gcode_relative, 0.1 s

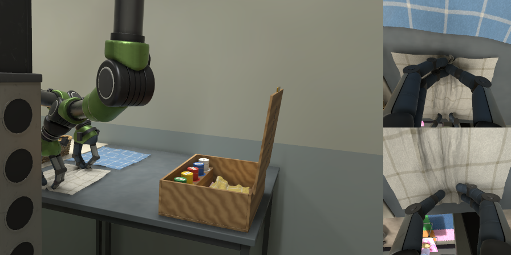R 254 142 818, 0 1 -100, 2 -100 -1, 25, tips 0 -12 146, 12 25 147, -12 34 147. L 451 151 814, 0 1 -100, 2 -100 -1, 0, tips 0 6 139, 12 -7 142, -12 -1 142. Base. Camera -559 -633 1200, 92 35 -18, 36 -93 5

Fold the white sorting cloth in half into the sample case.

T1 G91 G1 X0.0 Y0.0 Z0.0 A0.0 B0.0 C0.0 S3.6
T1 M100 (thumb) 0.0 9.6 -4.9
T1 M100 (index) 0.0 -7.5 -2.3
T1 M100 (middle) 0.0 -7.9 -2.0
T2 M100 (index) 0.0 1.2 0.2
T2 M100 (middle) 0.0 1.1 0.2
